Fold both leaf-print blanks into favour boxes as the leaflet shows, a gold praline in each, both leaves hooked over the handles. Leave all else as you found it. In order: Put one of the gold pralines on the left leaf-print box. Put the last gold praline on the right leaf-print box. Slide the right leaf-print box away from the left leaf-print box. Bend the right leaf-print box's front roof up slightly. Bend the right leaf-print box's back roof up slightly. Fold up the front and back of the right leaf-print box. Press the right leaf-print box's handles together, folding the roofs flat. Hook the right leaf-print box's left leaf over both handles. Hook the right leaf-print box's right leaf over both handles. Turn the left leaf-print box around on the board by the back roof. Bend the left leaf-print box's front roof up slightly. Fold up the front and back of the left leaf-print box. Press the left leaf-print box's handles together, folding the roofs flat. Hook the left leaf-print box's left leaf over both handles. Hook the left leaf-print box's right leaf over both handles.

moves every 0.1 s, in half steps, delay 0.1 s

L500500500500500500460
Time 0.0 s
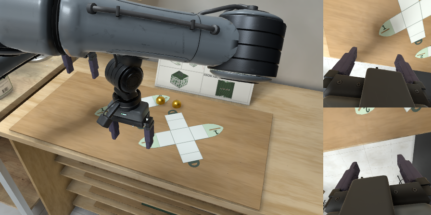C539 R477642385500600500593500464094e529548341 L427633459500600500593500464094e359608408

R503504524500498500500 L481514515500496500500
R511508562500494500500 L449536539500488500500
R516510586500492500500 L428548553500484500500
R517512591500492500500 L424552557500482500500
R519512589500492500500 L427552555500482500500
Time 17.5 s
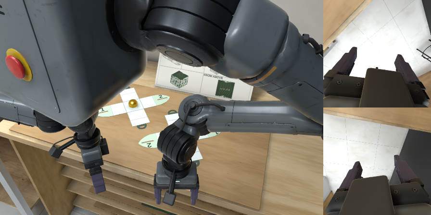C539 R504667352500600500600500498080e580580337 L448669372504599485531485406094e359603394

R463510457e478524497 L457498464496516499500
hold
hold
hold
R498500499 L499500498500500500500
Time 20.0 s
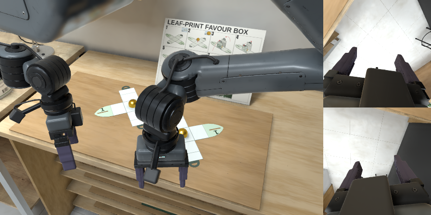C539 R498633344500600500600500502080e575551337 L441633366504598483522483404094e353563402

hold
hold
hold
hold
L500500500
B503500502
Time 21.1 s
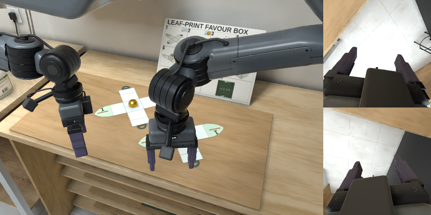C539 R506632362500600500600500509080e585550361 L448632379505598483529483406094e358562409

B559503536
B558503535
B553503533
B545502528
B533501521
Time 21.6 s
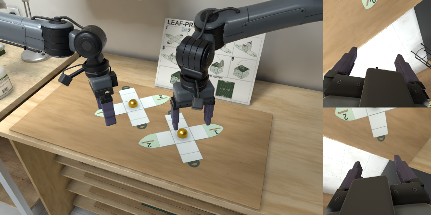C539 R519632396500600500598500522080e597550404 L459632406507599484541483410094e366562423

B519501512
B506501504
hold
hold
hold
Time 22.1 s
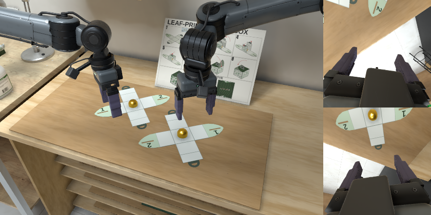C539 R521632401500600500597500524080e598550412 L460632410507598484543483411094e367562426

hold
hold
R500532500 L500528500
R500564500e502486528 L500556500
R504578501e493496531 L502566499
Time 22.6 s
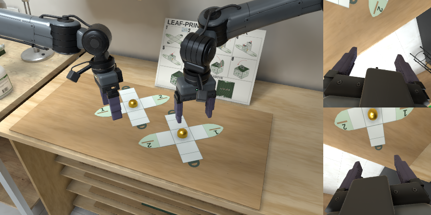C539 R521637401500600500597500524080e599549412 L460637410507599484543483411094e368562424

R501582504e489512503 L501570502
R501584502e490524472 L499572502
R501584498e485528466 L500572500
R502580501e480530471 L500570500
R501576502e475530478 L501566502
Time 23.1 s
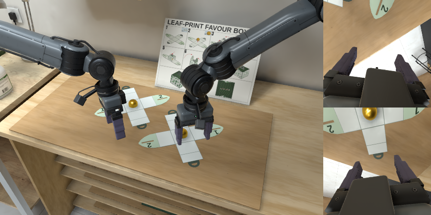C539 R521662401500600500597500524080e594555410 L461658410507598484543483411094e374566418

R499554502 L502546501
R500526500 L500522500
R499508502 L499508502
R500502500
hold
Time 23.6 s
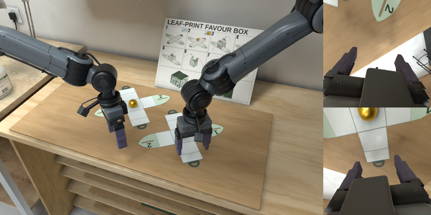C539 R521670402500600500597500524080e591558408 L461665410508598484543483411094e377567418

hold
R502528501
R502554501
R498548499
R499528502
R502516501
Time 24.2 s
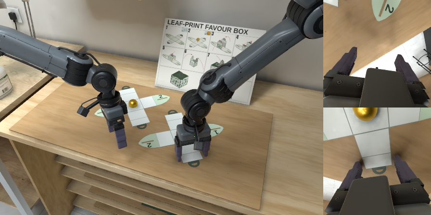C539 R522679402500600500597500524080e586562408 L461665410507598484543483411094e377567418

R500508500
R500506500500498500485
hold
R500506500500500500500
hold
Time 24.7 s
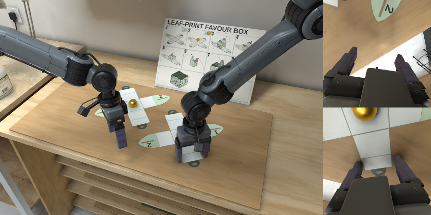C539 R522680402500600500597500524078e586562408 L461665410508598484543483411094e377567418

hold
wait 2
R500506500500500500495
hold
hold
R505500489500496500500
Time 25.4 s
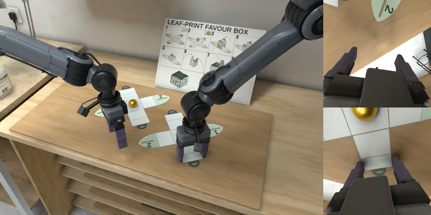C539 R521680402500600500597500524069e586562408 L461665410508598484543483411094e377567418

R509496478500492500500e512496481
R511496470500488500500e514496469
R513498464500486500500e512496466
R513498464500486500500e512494468
R515498465500486500500e511494470
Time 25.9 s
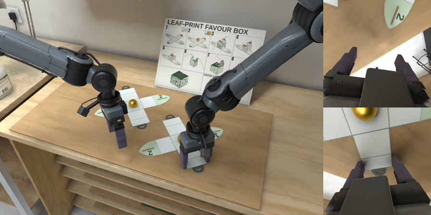C539 R524679395500600500594500534069e589561403 L461665410507598484543483411094e377567418

R513500464500486500500e509496469
R512500466500486500500e509496471 L500500500
R508500480e505496483
hold
hold
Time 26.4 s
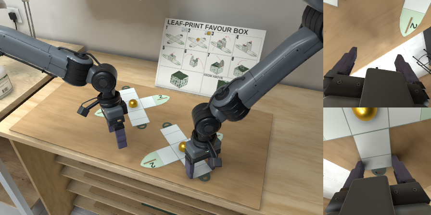C539 R527679387500600500590500543069e591560396 L461665410508598484543483411094e377567418

hold
R498500499485500493500
R498500499471500487500
R497498503465500483500
R501494502465500483500
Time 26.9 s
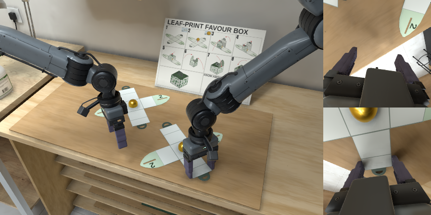C539 R527679387508598483590500543069e587563395 L461665410507599484543483411094e377567418

R501494502465500483500
R501494502463500483500
R498494501463500483500
R498494501465500483500e414538541
R498494501465500483500
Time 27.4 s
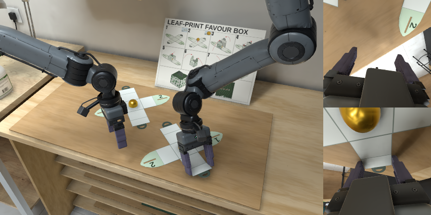C539 R527678388522586453590501543069e568574399 L461665410507599484543483411094e377567418

R496494501463498483500e410518584
R494494498463498483500e406500618
R500494508468500482511e403488615
R505494510481502488500e434490566
R505496506
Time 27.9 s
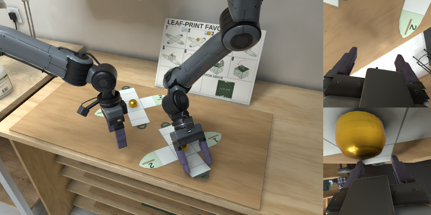C539 R526676389533566432590500543069e546574422 L460665411507599485543483411094e377567418

hold
hold
hold
R499498502
R498482508509498505500
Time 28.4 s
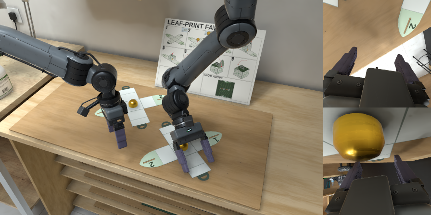C539 R526676389533565432590500543080e546574422 L461665410508598484543483411094e377567418

R493464515520498510500e582482506
R491460524528500512500e584474513
R478476546529502513500e561476514
R465492567533502516500
R461502580533500516500
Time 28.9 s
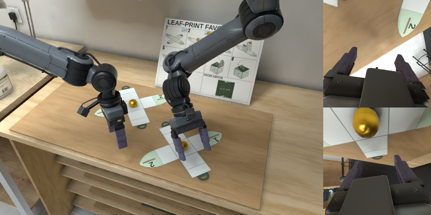C539 R523669397525582448590500543080e562570425 L461665410508598484543483411094e377567418

R461504580533500516500
R461504582535500517500
R461502580535500517500
R461502582535500517500
R461502580533500516500e518482516
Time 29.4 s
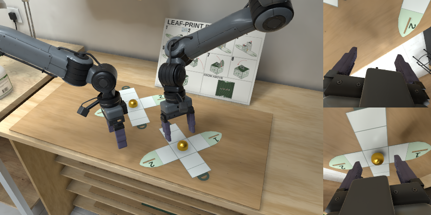C539 R510670422510598480590500543080e569565428 L461665410508598484543483411094e377567418

R464502577531500516500
R470500566528500512500
R483500537517500507500
R492500514507500504500
hold
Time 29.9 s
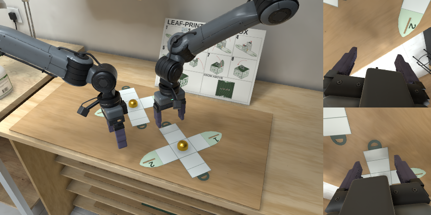C539 R504670436500600500590500543080e572562431 L461665410508598484543483411094e377567418

hold
hold
hold
R499528502
R497554503
R496548501
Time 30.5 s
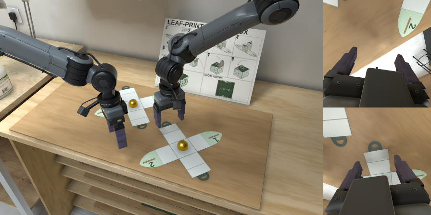C539 R504674436500600500590500543080e569564430 L461665410508598484543483411094e377567418

R499528502
R502514501
R500508500e496498505
R498504499
hold
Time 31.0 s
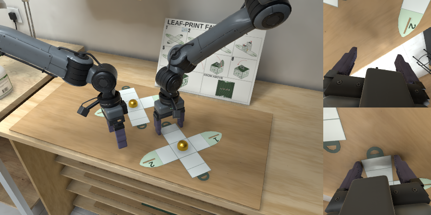C539 R504680436500600500590500543080e567565430 L461665410508598484543483411094e377567418

R500504500500500500485
hold
hold
hold
hold
hold
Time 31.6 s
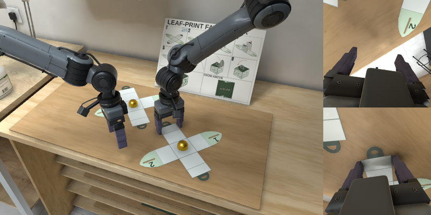C539 R504680436500600500590500543069e567565430 L461665410508598484543483411094e377567418

hold
hold
R500504500500500500495
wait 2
R498500499515500507500
R498496499529500515500
R503494497535500517500e544488480
R501494496535500517500e535498467
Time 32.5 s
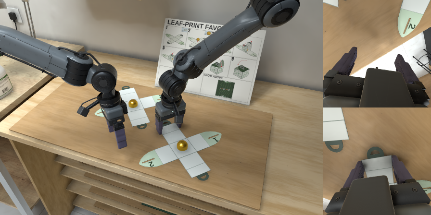C539 R503679436493599514590500543069e571563429 L461665410508598484543483411094e377567418

R501494496535500517500e525506458
R501494496534500519500e516512453
R502494499534500519500e507520443
R503496497535500517500e499524435
R503496497537502517500e491528426
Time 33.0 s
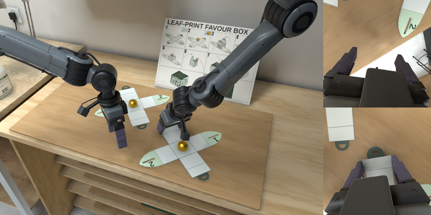C539 R504677436477586546590500544069e577566414 L461665410508598484543483411094e377567418

R503496497537502517500e486528423
R504496495535502517500e479526423
R504496495531500516511e476522428
R503498497520500508500
hold
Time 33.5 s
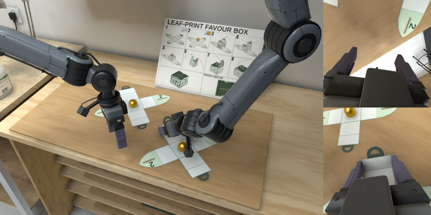C539 R504676435467566568590500543069e572572397 L461665410507598484543483411094e377567418

hold
R500500500
hold
R501496498498500499500
R505476491487500494500e540480493
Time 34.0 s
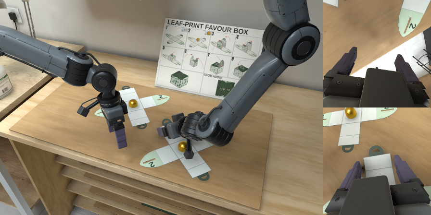C539 R504676434467566568590500543080e572572397 L461665410508598484543483411094e377567418

R510456480476500489472e566464489
R525462453472500488500e564462469
R535482427472500488500e549468461 L505500504
R540498410474500488500e538472465 L533500522496500499500
R544504409476500489500e530476471 L565502547493500496500
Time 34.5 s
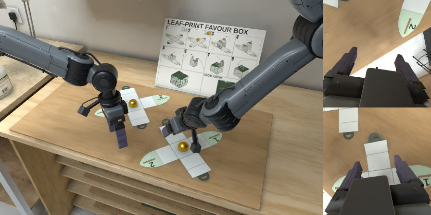C539 R511669419476583550590500543070e587563389 L464665412508598483543482411094e379569416

R548504410478500489500e527476473 L578502559491500495500
R545504405476500489500e526476475 L578500559490500497500
R543504404476500489500e524476463 L579500557490500497500
R545504407476500489500e520474454 L578500559491500495500
R545504407476500489500 L578500559491500495500
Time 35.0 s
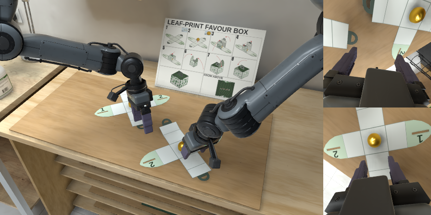C539 R523670396485593532590500543052e593558382 L483665427512596476542473413094e398575412

R542506410478500489500 L575504556493500496500
R534524429481500492500 L561518546495500496500
R523540451487500494500 L542532534494500498500
R510532474492500498500 L523526521
R503514489 L512512510
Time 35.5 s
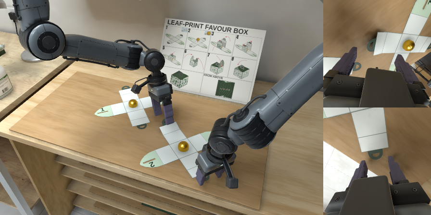C539 R532676377492598516590500543052e594555375 L500670440514594469541466415094e422579419

L504504501
R500502500
hold
hold
R492498514495500496528
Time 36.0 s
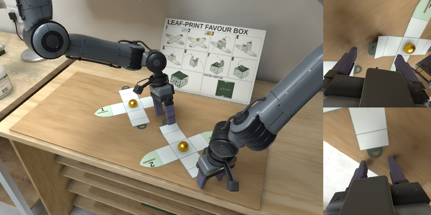C539 R532677376492598516590501543052e594556375 L500671440515594469541466415094e422580420

R485498529487500494500
R482500538485500493500
R483498537486500492500
R482498532487500494500e492512525
R484498533487502494500e492512525
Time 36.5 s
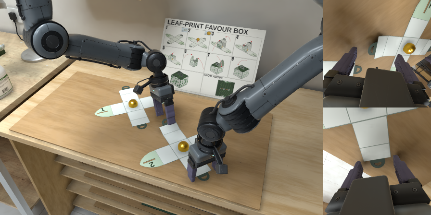C539 R528676385498600504590500543080e593558381 L500671440514594469541466415094e422580420

R492502520
R496506507
R501512498
R502516501
R500514500
